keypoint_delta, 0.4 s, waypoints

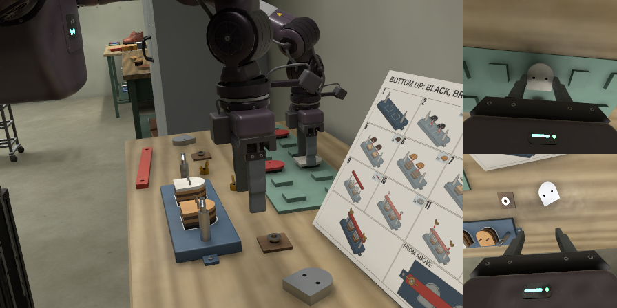R 8 250 585, 0 100 0, 22 0 -97, 64. L 154 366 1053, 0 100 0, 18 0 -98, 53. Base. Camera 398, -2 31 95, 100 7 0

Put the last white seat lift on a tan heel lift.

R500500500501500501501500501 L475448470498499509501499491 B500500500
